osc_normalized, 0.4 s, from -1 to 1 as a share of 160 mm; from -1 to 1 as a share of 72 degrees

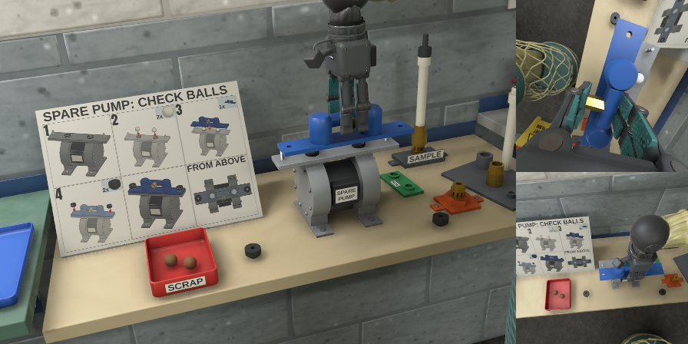R 541 186 1042, -1 -1 -100, 100 0 -1, 45. Camera -312 551 1406, 87 -19 -45, -25 -96 -8

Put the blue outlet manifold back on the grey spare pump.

[0.307, -0.021, -0.009, 0.000, 0.000, 0.000, 0.40]
